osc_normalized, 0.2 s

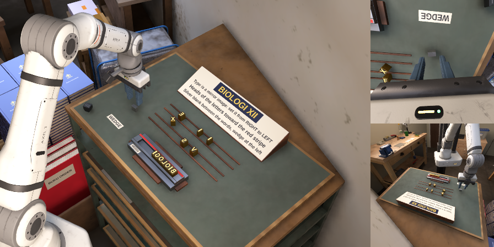R 620 27 66, 0 0 -100, 25 97 0, 32. Camera -234 -567 1092, 60 29 -75, 44 -90 0

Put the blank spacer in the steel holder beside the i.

[-0.004, -0.001, -0.043, 0.000, 0.000, 0.000, 0.42]
